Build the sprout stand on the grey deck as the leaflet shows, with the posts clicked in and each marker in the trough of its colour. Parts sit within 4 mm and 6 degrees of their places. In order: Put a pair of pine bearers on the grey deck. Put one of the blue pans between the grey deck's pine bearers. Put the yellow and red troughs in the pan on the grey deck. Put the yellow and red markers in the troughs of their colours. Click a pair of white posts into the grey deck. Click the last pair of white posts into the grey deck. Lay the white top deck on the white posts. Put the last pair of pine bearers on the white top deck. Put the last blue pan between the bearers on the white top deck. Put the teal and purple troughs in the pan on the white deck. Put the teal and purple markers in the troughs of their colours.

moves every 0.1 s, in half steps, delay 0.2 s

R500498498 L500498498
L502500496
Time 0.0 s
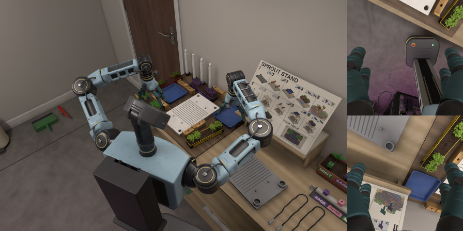C544 R547744499500600500413500549112t519434631i519566631m481566631r481434631e559700424 L444726519500600500588500452112t519566631i519434631m481434631r481566631e372684497

L508504492494500494500
L519512481486500484500
L537518471473500473500
L555522458461498459500e488530510
L571516450448492445500e482538511
L585504448436484432500e478546511
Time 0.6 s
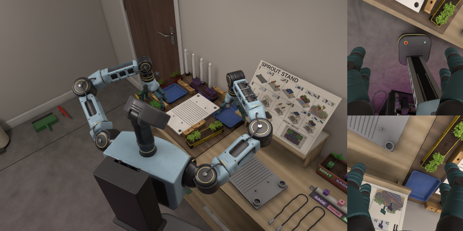C544 R547744499500600500413500549112t519434631i519566631m481566631r481434631e559700424 L448728516510599490587487452112t519566631i519434631m481434631r481566631e371686498

L595482457426472420500e472558511
L599458479417456412500e466566507
L593436519411438408500e460572501
L576424576403416409500e454576493
L542434643398394415500e448578483
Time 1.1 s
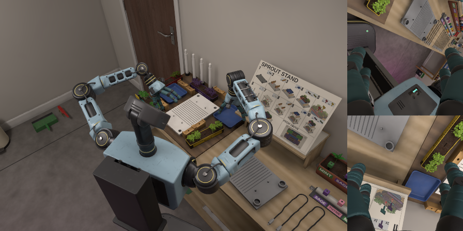C544 R547744499500600500413500549112t519434631i519566631m481566631r481434631e559700424 L470724507566559454565424495112t519566631i519434631m481434631r481566631e365698500

L496468710390372429500e445580476
L435532762382356447500e443574466
L388584771373356466500
L371608740361372472500
R500500496 L375614694353394468500
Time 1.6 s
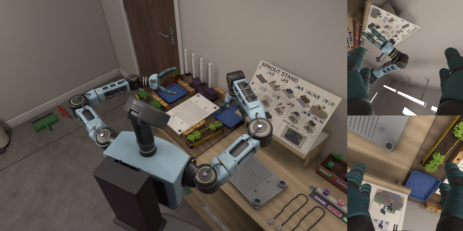C544 R547744499500600500413500549112t519434631i519566631m481566631r481434631e559700424 L472717544600500504497435576112t519566631i519434631m481434631r481566631e357711497

L384624649349408462500
L415624608353420464500e514518512
L490592566365432476500e545510537
L565546528382444487500
L606510499394446493500
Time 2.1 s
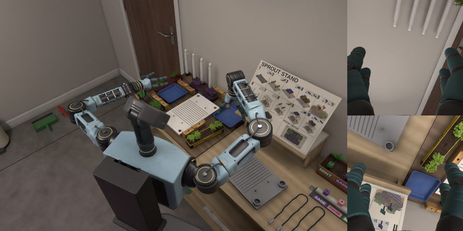C544 R547744499500600500413500549112t519434631i519566631m481566631r481434631e559701424 L449744583572526564431539561112t519566631i519434631m481434631r481566631e354719495

L574500494396432493500
L504510496398416493500e581492546
L428536500406412507500e553500527
L380560491415422522500e532510515
Re498502504 L361568480423438532500e524512509
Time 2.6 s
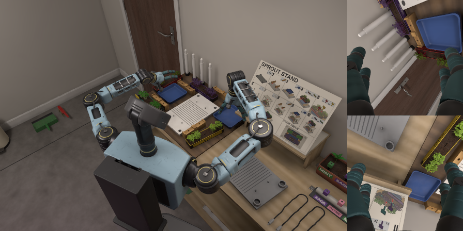C544 R548744499500600500413500549112t519434631i519566631m481566631r481434631e559701424 L457749584543571556424562481112t519566631i519434631m481434631r481566631e372717507

L369560464429452534500e518512507
L387546451435462532500e516510506
L404532445441470528500e516510506
L422522446449476521500e514508506
L439514454458482517500e512508504
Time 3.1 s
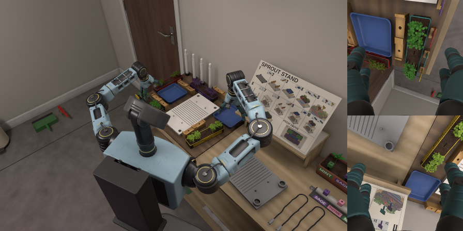C544 R547744499500600500413500549112t519434631i519566631m481566631r481434631e559701424 L433761578512596526430527434112t519566631i519434631m481434631r481566631e374719508

L455508463468488513500
L471504475478492509500
L486500484
hold
hold
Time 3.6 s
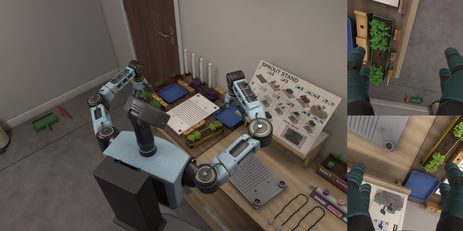C544 R547744499500600500413500549112t519434631i519566631m481566631r481434631e559701424 L421763569500600500437501422112t519566631i519434631m481434631r481566631e375720508

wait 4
L500496494
hold
hold
hold
R482506503500502500500t500503500i500497500m500497500r500503500 Lt500497500i500504500m500504500r500496500
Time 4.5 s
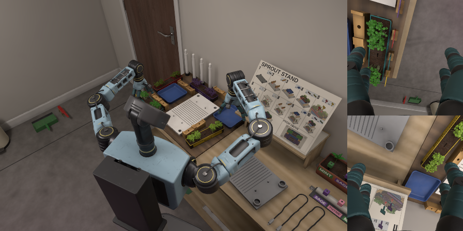C544 R547744499500600500413500549112t519434631i519566631m481566631r481434631e559701424 L421763569500600500437500422112t519566631i519434631m481434631r481566631e375720508

R460514507500504500500t500512500i500488500m500488500r500512500 Lt500488500i500512500m500512500r500488500
R428526514500506500500t500512500 Lt500488500i500512500m500512500r500488500
R406534519500508500500t500511500i500489500m500489500r500511500 Lt500489500i500511500m500511500r500489500
R391542523500510500500t500511499i500490499m500490499r500510499e465508545 Lt500489500i500511500m500511500r500489500
R383546525502510500500t500511500i500489500m500489500r500511500e457506551 Lt500489500i500511500m500511500r500489500
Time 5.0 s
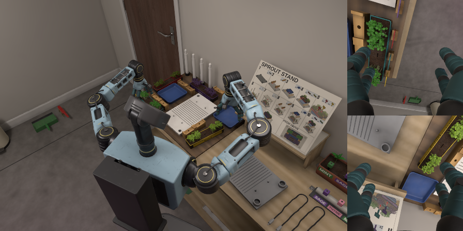C544 R540747501500600500414500551093t519446631i519555632m481555632r481445632e557702428 L421763569500600500437500422093t519554631i519445631m481445631r481555631e375720508

R379546525502512500500t500511500i500489500m500489500r500511500 Lt500489500i500511500m500511500r500489500
R377546526502512502500t500512500i500488500m500488500r500512500 Lt500489500i500511500m500511500r500489500
R377546526500512502500t500512500i500489500m500489500r500511500 Lt500489500i500511500m500511500r500489500
R379546525500510502500t500512500i500489500m500489500r500511500 Lt500488500i500511500m500511500r500489500
R387544523502510502500t500505500i500489500m500489500r500511500 Lt500488500i500511500m500511500r500488500
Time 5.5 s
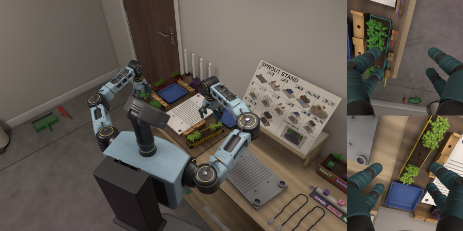C544 R518756506501600500418501557064t519461631i519541631m481541631r481459631e549703437 L421763569500600500437500422064t519539631i519459632m481459632r481541631e375720508

R398540519502510502500t500504500i500495500m500495500r500505500e435514544 Lt500487500i500512500m500512500r500488500
R420530514t500501500e445510534 Lt500494499i500513499m500513499r500487499
R442522510502506500500t500508499i500490498m500490498r500510498 Lt500494499i500506499m500506499r500494499
R466512505t500501500i500498500m500498500r500502500 Li500506500m500506500r500494500
Ri500499500m500499500r500501500 Lt500495499i500507498m500507498r500493498
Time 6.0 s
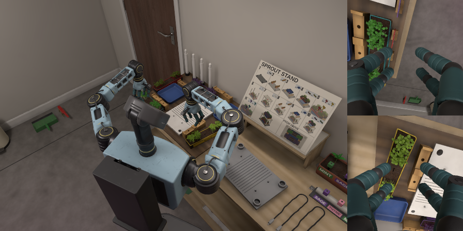C544 R493765512500600500422501563041t519472631i519529631m481529631r481471631e534707448 L421763569500600500437500422028t519521631i519477631m481477631r481523631e375720508

Lt500485495i500523491m500523491r500477491
Lt500496499i500508498m500508498r500492498
Lt500504502i500495502m500495502r500505502
hold
hold
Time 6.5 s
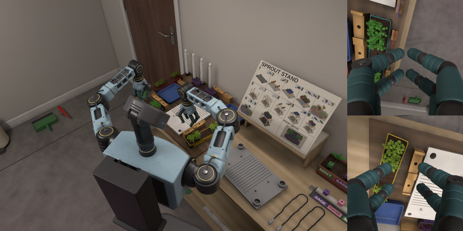C544 R490767513501600500423500564037t519473631i519527631m481527631r481473631e532708449 L421763569500600500437500422001t519510628i519493627m481493627r481507627e375720508

hold
R502496494
hold
hold
hold
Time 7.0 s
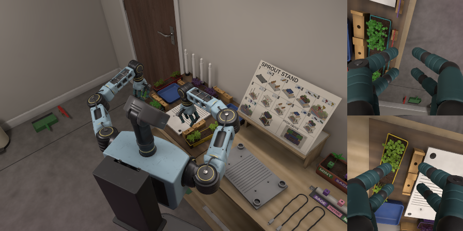C544 R490766513500600500423500564037t519473631i519527631m481527631r481473631e533707448 L421763569500600500437500422019t519518631i519482631m481482631r481518631e375720508

hold
B501504496
B505514486
B510528471
B516540458
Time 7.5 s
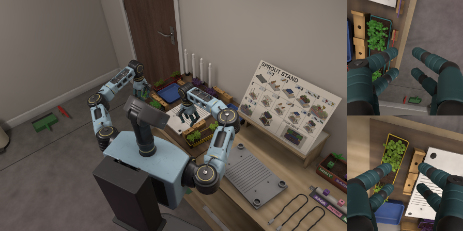C544 R491766512500600500424500564037t519473631i519527631m481527631r481473631e533707448 L422763569500600500436500423019t519518631i519482631m481482631r481518631e375720509

B519548450
B520551448
R500500498 B518547451
B515539459
B510526472
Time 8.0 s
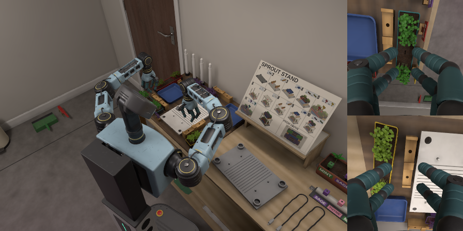C544 R493767524501600500436501577037t519473631i519527631m481527631r481473631e523707453 L436764593500600499424500435019t519518631i519482631m481482631r481518631e380720541

L504494492 B504512488
hold
hold
hold
hold
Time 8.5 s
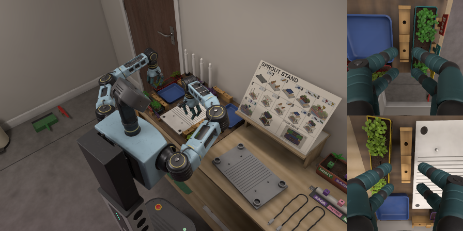C544 R495766526500600500440500580037t519473631i519527631m481527631r481473631e522707454 L441763597500600500421500439019t519518631i519482631m481482631r481518631e382720549

hold
hold
hold
hold
R504524500 L498522500
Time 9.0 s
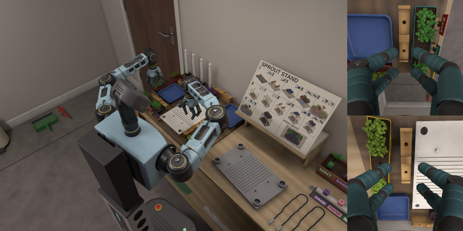C544 R495766527500600500440500580037t519473631i519527631m481527631r481473631e521707454 L441763598500600500421500439019t519518631i519482631m481482631r481518631e382720549

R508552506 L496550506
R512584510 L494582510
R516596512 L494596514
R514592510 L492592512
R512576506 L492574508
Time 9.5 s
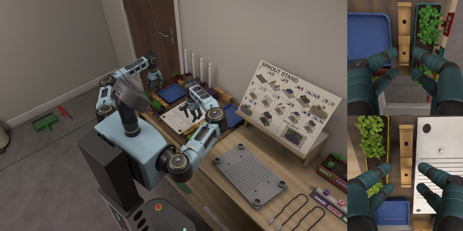C544 R497778528500600500440500580037t519473631i519527631m481527631r481473631e521714456 L440774599500600499421500439019t519518631i519482631m481482631r481518631e382724549

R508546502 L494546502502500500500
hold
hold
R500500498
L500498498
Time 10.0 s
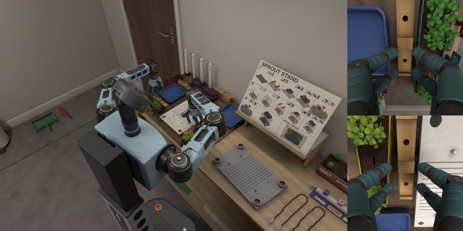C544 R498788529500600500440500580037t519473631i519527631m481527631r481473631e520719457 L439784601500600500421500439019t519518631i519482631m481482631r481518631e382727548

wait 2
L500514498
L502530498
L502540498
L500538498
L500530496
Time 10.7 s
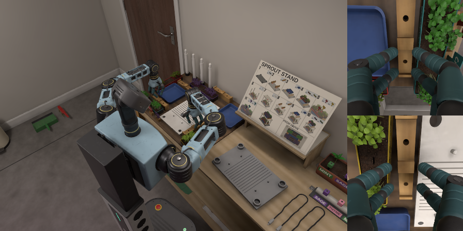C544 R498788530501600500440500580037t519473631i519527631m481527631r481473631e519719457 L439787601500600500421500439019t519518631i519482631m481482631r481518631e383728548

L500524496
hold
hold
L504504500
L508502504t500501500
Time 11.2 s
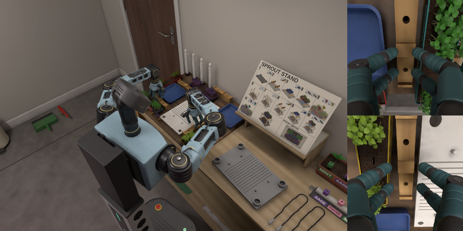C544 R498788529501600500440500580037t519473631i519527631m481527631r481473631e519719457 L439793601500600500421500439019t519517631i519482631m481482631r481518631e384730548

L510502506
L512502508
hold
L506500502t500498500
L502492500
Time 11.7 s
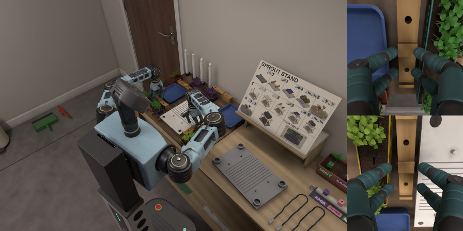C544 R498788529501600500440500580037t519473631i519527631m481527631r481473631e519719457 L441793602500600500420500439022t519520631i519482631m481482631r481518631e387731548

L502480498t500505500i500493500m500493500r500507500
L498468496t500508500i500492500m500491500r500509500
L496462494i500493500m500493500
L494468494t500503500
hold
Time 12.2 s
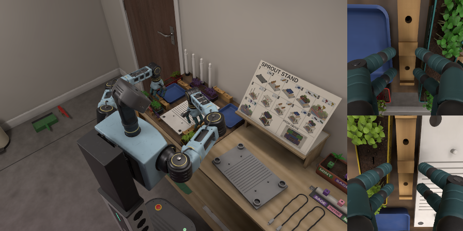C544 R498788530500600500440500580037t519473631i519527631m481527631r481473631e519719457 L441791603500600500421500439030t519524631i519477631m481477631r481523631e387730548

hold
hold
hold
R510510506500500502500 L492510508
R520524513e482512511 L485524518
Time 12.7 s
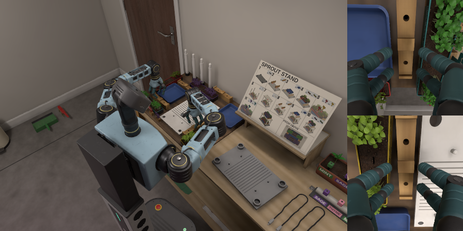C544 R498788530500600500440500580037t519473631i519527631m481527631r481473631e519719457 L441787602500600500421500439037t519527631i519474631m481474631r481527631e385729549

R520538513 L485538518
R512544508 L490544510
R502542500 L496540502500500500500
R500534498 L498532498
R500520496 L500518496
